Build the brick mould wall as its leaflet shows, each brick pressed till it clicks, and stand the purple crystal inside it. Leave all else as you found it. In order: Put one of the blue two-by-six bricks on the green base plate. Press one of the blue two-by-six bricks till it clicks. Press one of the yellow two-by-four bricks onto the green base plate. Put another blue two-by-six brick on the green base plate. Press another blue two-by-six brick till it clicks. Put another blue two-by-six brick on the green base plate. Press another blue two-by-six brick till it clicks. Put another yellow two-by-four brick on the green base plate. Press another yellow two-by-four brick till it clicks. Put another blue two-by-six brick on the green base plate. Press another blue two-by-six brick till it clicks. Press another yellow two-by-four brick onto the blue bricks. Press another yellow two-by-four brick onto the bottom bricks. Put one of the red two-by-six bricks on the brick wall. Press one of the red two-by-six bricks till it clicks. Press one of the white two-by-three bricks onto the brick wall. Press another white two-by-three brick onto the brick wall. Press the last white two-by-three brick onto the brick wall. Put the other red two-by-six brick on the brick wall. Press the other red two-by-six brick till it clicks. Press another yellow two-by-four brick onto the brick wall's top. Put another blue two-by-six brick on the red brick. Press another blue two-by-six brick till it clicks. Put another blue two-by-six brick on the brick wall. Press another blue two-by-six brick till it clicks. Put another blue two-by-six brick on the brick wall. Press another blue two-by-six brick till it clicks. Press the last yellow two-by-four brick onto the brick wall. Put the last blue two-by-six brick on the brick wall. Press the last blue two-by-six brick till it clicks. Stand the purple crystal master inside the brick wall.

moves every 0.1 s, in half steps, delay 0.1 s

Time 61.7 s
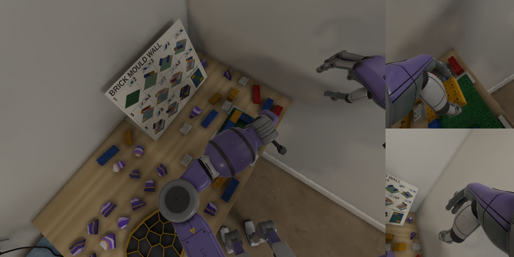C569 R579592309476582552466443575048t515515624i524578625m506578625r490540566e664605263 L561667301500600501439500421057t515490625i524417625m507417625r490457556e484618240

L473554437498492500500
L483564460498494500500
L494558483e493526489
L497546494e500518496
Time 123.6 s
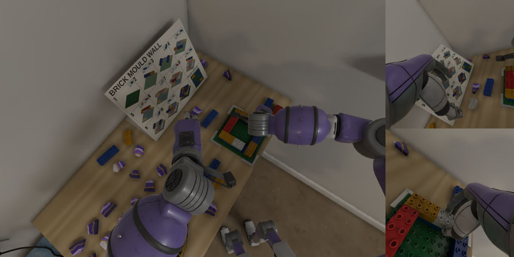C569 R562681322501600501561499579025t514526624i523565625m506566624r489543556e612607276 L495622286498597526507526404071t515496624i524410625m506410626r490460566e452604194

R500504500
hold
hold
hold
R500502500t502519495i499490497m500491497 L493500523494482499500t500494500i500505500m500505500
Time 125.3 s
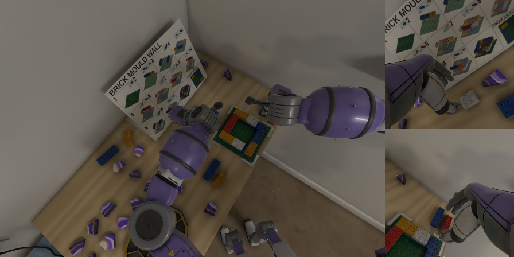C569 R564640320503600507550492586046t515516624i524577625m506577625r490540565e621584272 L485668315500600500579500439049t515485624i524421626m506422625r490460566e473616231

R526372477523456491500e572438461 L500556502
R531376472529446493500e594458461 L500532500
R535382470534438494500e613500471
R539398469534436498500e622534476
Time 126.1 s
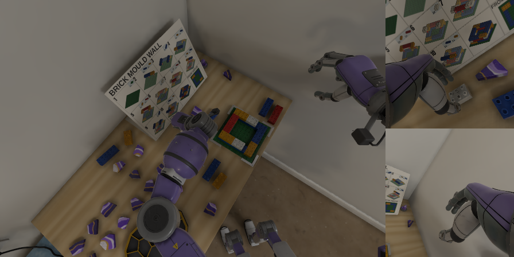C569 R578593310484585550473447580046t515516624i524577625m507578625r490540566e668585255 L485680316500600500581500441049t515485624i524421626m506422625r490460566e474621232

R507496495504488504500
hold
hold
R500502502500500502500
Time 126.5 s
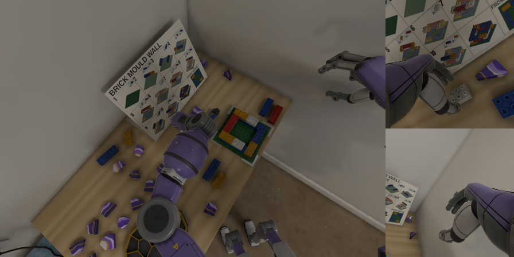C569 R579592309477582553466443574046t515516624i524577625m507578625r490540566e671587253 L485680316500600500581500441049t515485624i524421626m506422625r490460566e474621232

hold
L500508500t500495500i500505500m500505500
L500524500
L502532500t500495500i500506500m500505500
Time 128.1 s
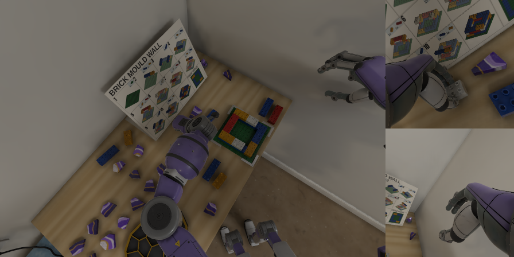C569 R579592309476582553466442574046t515516624i524577625m507578625r490540566e671587253 L485687316500600500581500441026t515475624i524435626m506434625r490460563e475625232

L519430494500512500500
L552422480500534500500t505463485r500500497
L583434466498554500500e473464479
L604450460498566500500e478470480
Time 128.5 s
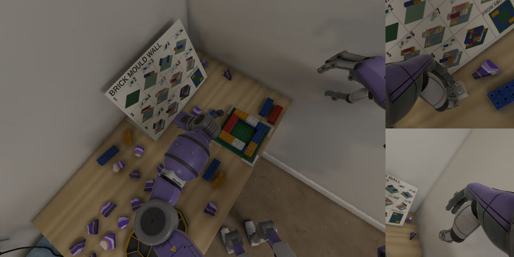C569 R579592309476582553466442574046t515516624i524577625m507578625r490540566e671587253 L493672313500600500570500429025t514476624i525436626m506435625r490460559e471618229

L614468457498574498500r500499498e482482482
L616482456500576498500e488492487
L614490457500574498500e495496494
L616494454500574498500i496520492r500499499e502500502
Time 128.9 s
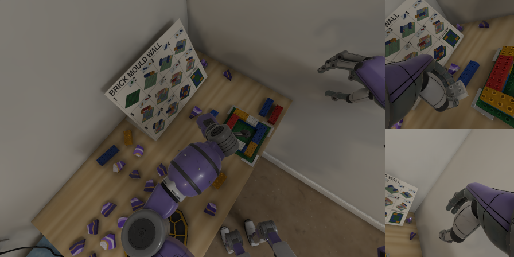C569 R579592309476582553466442574046t515516624i524577625m507578625r490540566e671587253 L516666304500600500524500403025t514475624i525436626m507435625r490459557e468615226

L616500454498576498500e507500509
L614510457498574498500
L610522459500570498500
L597534465500562498500
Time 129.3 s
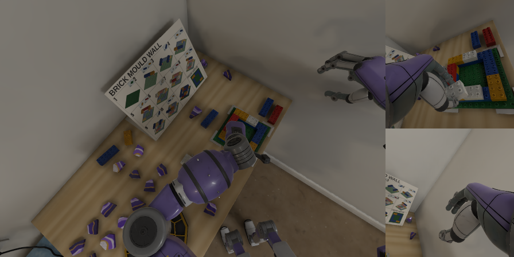C569 R579592309476582553466442574046t515516624i524577625m507578625r490540566e671588253 L538666295499600500476499403025t514475624i523436626m506435625r490458556e470616228

L567546474500544498500
L531552488500520498500
L507544495
L500522500
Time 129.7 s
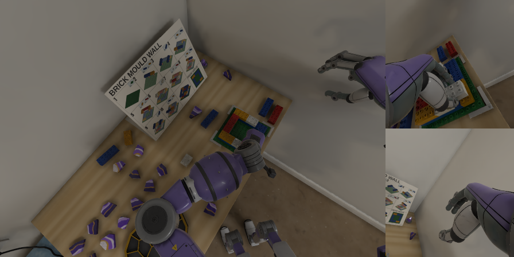C569 R579592309476582553466442574046t515516624i524577625m507578625r490540566e671588253 L552675290500600500447500415025t514475624i523436626m506435625r490458556e474621232

hold
hold
hold
L498502500
L494504499498500498500e496494496
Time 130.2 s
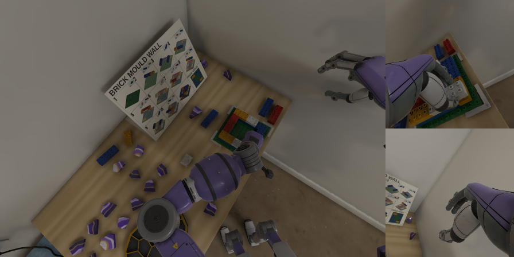C569 R579592309476582553466442574046t515516624i524577625m507578625r490540566e671588253 L552678290500600500447500415025t514475624i523436626m506435625r490458556e474623231

L496504498
L498504500
L500506500
L500506500
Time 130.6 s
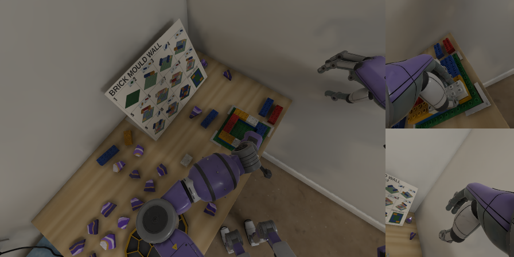C569 R579592309476582553466442574046t515516624i524577625m507578625r490540566e671587253 L551679290501600499447500415025t514475624i523436626m506435625r490458556e474622231

L498508500
L498516498
L498524496498500502500
L496530496
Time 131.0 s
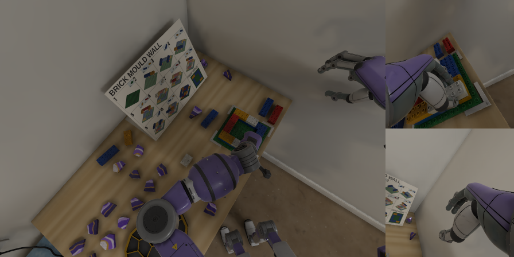C569 R579592309476582553466442574046t515516624i524577625m507578625r490540566e671587253 L551680290501600499447500415025t514475624i523436626m506435625r490458556e474623231

L496530496
L496524496
L498514496
L498506498498500500500
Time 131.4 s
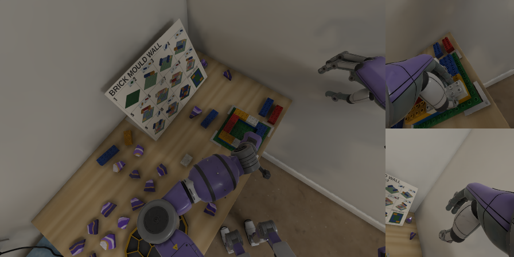C569 R579592309476582553466442574046t515516624i524577625m507578625r490540566e671588253 L551680290501600500446500416025t514476624i523436626m506435625r490458556e474624231

L500504500
hold
hold
hold
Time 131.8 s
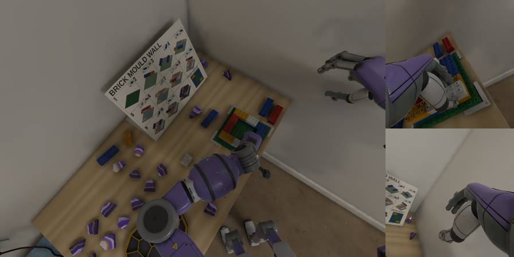C569 R579592309476582553466442574046t515516624i524577625m507578625r490540566e671588253 L551680290501600499446500416025t514476624i523436626m506435625r490458556e474624231

L500502500t503472491i498515495m499513495r500499500
L500500500t501490498i500505499m500504499r500499500
Lt500501500i500499500m500499500r500501500
L500496500t500501500i500499500r500501500
L498474498500498500500t500501500i499498500m500498500
L490450499500492500500t500501500i500498500m500498500
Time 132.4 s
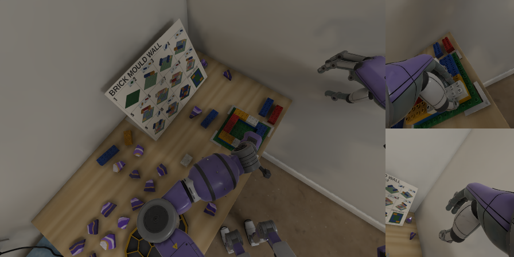C569 R579592309476582553466442574046t515516624i524577625m507578625r490540566e671588253 L551679290501600499447499415030t514478625i523433626m506433625r490458556e474623231

L457446493500472500500t500504500i500494500m500495500r500500502e473464479
L422456487500450500500t501508500i500489500m500490500r500501505
L402470485500434500500i500490500m500491500r500502506
L399484483500432500500r500501506
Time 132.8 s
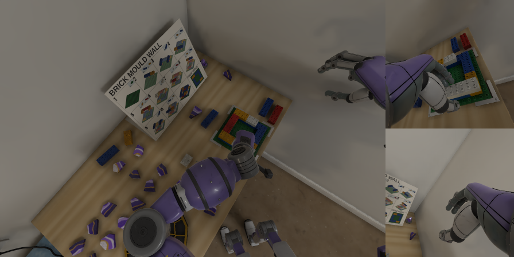C569 R579592309476582553466442574046t515516624i524577625m507578625r490540566e671588253 L540669288501600499470500405043t515483625i523425626m506425625r490459560e469618226

L397492484500430502500t500501500i501498499r500501505
L395498484498430502500m500499500r500500503e473496461
L395504484498430502500e478494466
L397510484498432502500r500500501e482500470
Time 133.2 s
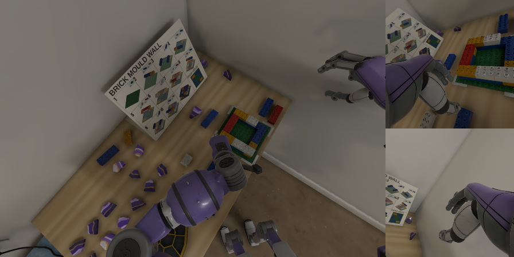C569 R579592309476582553466442574046t515516624i524577625m507578625r490540566e671587253 L518668285502600500521500402049t515486625i524421625m506421625r490460565e461617217

L397516484498430502500e487506475
L395520484498430502500e489508477
L406530485498436502500e494512485
L418538487500446502500e494514485
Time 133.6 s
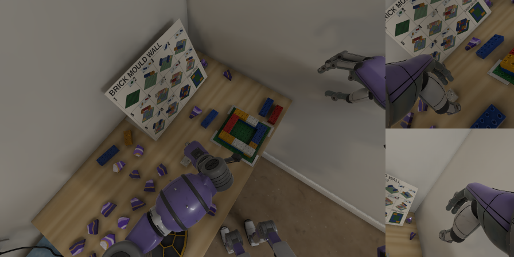C569 R579592309476582553466442574046t515516624i524577625m507578625r490540566e671588253 L496671281501600500565499424049t515486625i524421625m506421625r490460566e458618210

L447542492500464502500
L469540496498480502500
L488528497498490502500
hold
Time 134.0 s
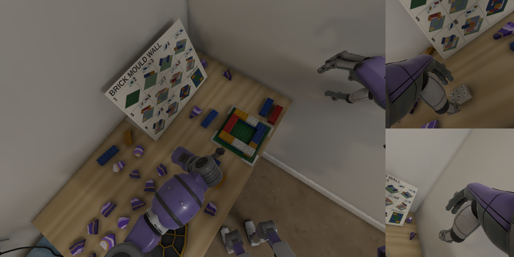C569 R579592309476582553466442574046t515516624i524577625m507578625r490540566e671587253 L486679279500600499581499442049t515486625i524421625m506421625r490460566e457621208

hold
hold
L500516500t500495500i500505500m500505500
L500530500
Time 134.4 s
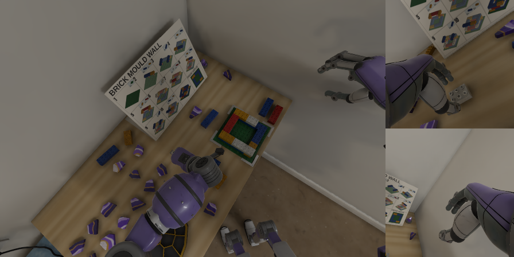C569 R579592309476582553466442574046t515516624i524577625m507578625r490540566e671587253 L486680280500600500582500443049t515485625i524421625m506421625r490460566e457622208

L500534500t500495500m500505500
L500526502t500495500i500504500m500505500
L500516500t500496500i500504500m500505500
L500506500t500496500i500504500m500505500
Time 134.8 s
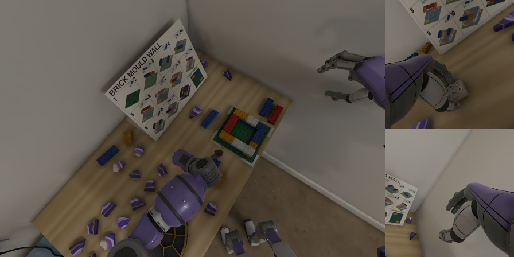C569 R579592309476582553466442574046t515516624i524577625m507578625r490540566e671587253 L486686280500600499582500443036t515479625i524428625m506428625r490460566e458624209

L500502500t500495500i500504500m500505500
Lt500495500i500504500m500505500
Lt500500499i500504500m500501500
Lt500498499i499500500m500502499
Lt501484496i499505499m500507497r500500499
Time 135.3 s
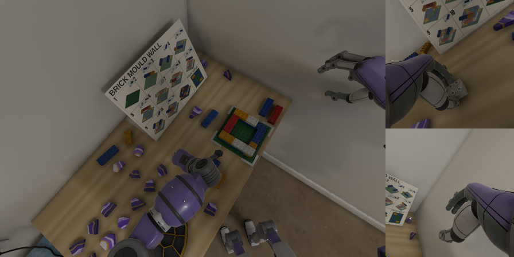C569 R579592309476582553466442574046t515516624i524577625m507578625r490540566e671587253 L486686280500600500582500442029t515476625i524432625m506432626r490460566e458625209

Lt503470491i498511497m499513495r500500497
L500494500t504462485i498517494m499518492
L500470500t503464485i498518494r500500497
L506442503500504500500t503465486m500519492r500500497e494472499
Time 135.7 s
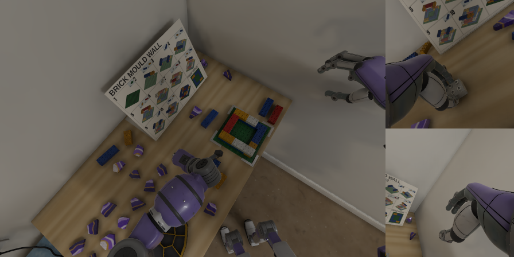C569 R579592309476582553466442574046t515516624i524577625m507578625r490540566e671587253 L486686280500600500582500442026t516473624i523432625m506433625r490460564e458625209

L538426518500522500500r500500497e502468514
L574430532500540500500m499519492r500500497e514468535
L602446545500554500500
L617462551500562500500r500499497
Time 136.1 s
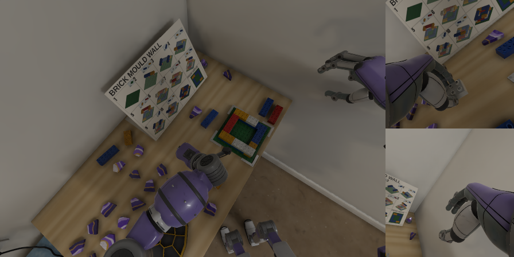C569 R579592309476582553466442574046t515516624i524577625m507578625r490540566e671587253 L494673283500600500572500431025t515473624i524433625m507433625r490460560e459619212

L621476552500564498500
L623482552500566498500e543492557
L621488550500564500500r500499499e547490557
L623492552502566500500e553494558
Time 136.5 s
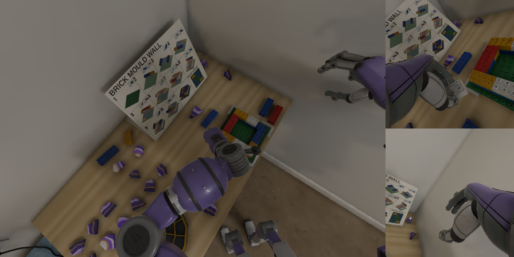C569 R579592309476582553466442574046t515516624i524577625m507578625r490540566e671587253 L519667294500600499533499406025t515473624i524433625m507433625r490459557e467617225

L623500552500566498500e559504556
L625502554500568498500r499499499e567504557
L621506552502564498500e573506554
L619516551502564498500e580512551
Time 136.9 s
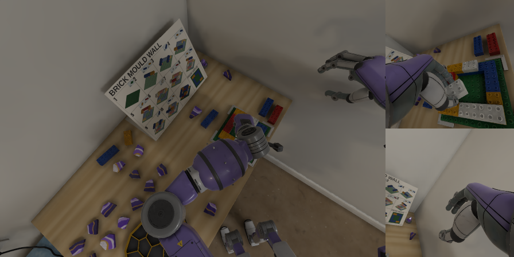C569 R579592309476582553466442574046t515516624i524577625m507578625r490540566e671587253 L546666305499600499485499401025t515473624i524433625m507433625r490458556e480616237

L604526546502556498500e577516541
L583538537502544498500
L547550521502524498500
L515550508502508498500
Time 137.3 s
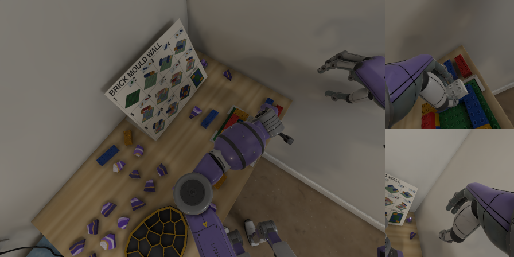C569 R579592309476582553466442574046t515516624i524577625m507578625r490540566e671588253 L568671314499600499446499416025t515473624i524433625m507433625r489457556e497619247

L500534502502502500500
L498514500
hold
hold
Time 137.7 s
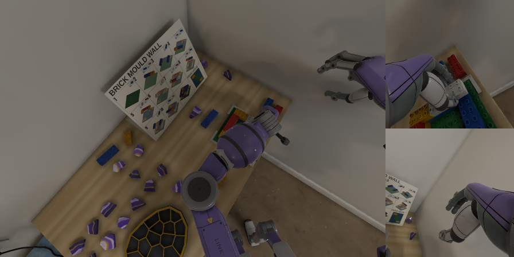C569 R579592309476582553466442574046t515516624i524577625m507578625r490540566e671588253 L570678316500600500442500418025t515473624i524433625m507433625r489457556e499624247

hold
hold
hold
L498500500
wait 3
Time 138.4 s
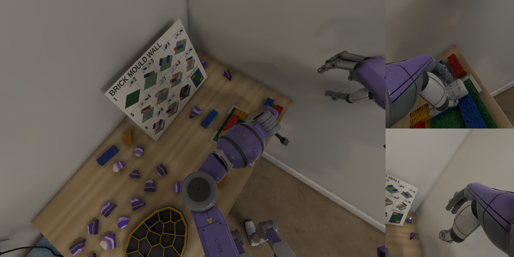C569 R579592309476582553466442574046t515516624i524577625m507578625r490540566e671588253 L570678316500600500443500418025t515473624i524433625m507433625r489457556e499624247

L498502500
L496504500
L496504500
L498504500
L500506500
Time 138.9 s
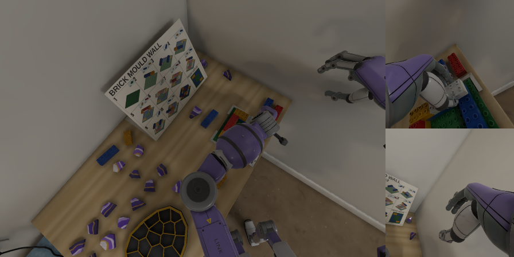C569 R579592309476582553466442574046t515516624i524577625m507578625r490540566e671588253 L569679316500600500443500418025t515473624i524433625m507433625r489457556e499624247

L500506500
L498510500
L498516498498500502500
L496524496
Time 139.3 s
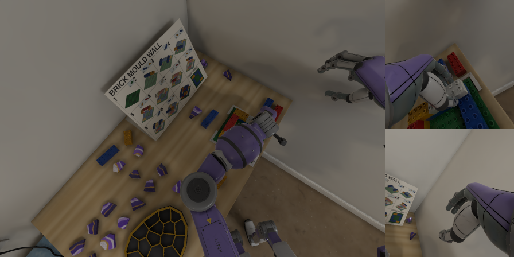C569 R579592309476582553466442574046t515516624i524577625m507578625r490540566e671587253 L569680316499600501443500418025t515473624i524433625m507433625r489457556e499625247

L496532496
L496530496
hold
L498516498
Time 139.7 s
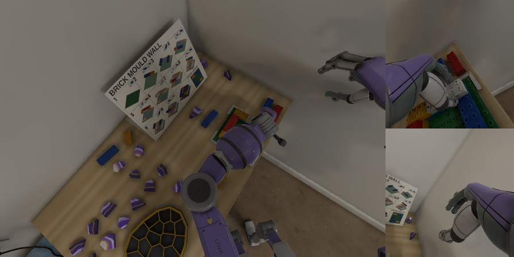C569 R579592309476582553466442574046t515516624i524577625m507578625r490540566e671588253 L569680316499600501443500418025t515473624i524433625m507433625r489457556e499625247

L498506500498500500500
L498504500
hold
hold
R500500500 L500504500
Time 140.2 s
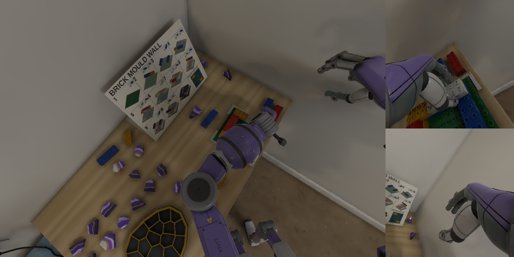C569 R579592309476582553466442574046t515516624i524577625m507578625r490540566e671588253 L569680316500600500443500418025t515473624i524433625m507433625r489457556e499625247

R502504502498498498500t500499500i500501500m500501500 Lt503472490i498513496m499514495
R511520505483486490500 L500502500t501490498i499504499m500505499
R521540510470472483500i500501500 L500500500t500501500i500499500m500499500
R528572515463464478500t500499500 L500500500500500500500t500501500i500499500
R527602521465462476500 L500496500t500501500i500498500m500499500
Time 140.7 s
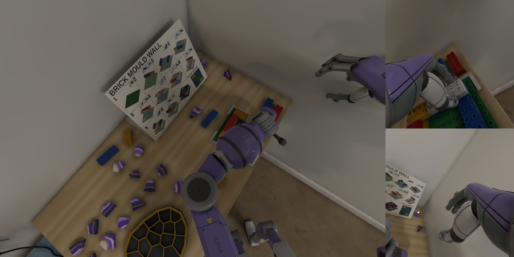C569 R582598310477590537452457576048t515515624i524578625m507578625r490540566e674591252 L569680316499600500443500418029t515475625i524432625m507432625r489457556e499625247

R521620528469466477500e503534510 L500470500t500502500i500498500m500498500
R518628530473470479500e492530517 L498436500t500506500i500495500m500495500r500501502
R516624532482476480500e486530520 L488406497502498498500t500509499i500491500m500491499r500501505e482444500
R514628535486480482500e483536524 L475386491502494498500t500507500i500494500m500493500r501501505
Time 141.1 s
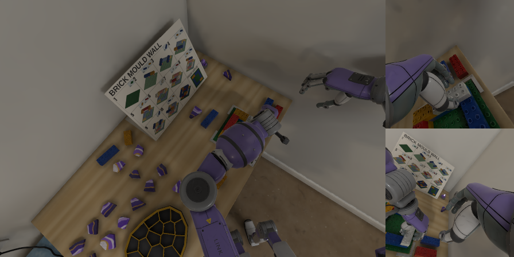C569 R587624315487599512429483568048t515515624i524578625m507579625r490540566e673598256 L569671316500600501443500418037t515479625i524427625m507428625r489458557e497619247

R510624537488486485500e481538524 L456380483502488498500t500503500r501501506
R508624537491488489500e475538527 L441388477504484498500r500501505
R507626540493490491500e476540523 L424394471506480495500r500501504
R505626540495494493500e471544526 L412404466506478495500m499500500
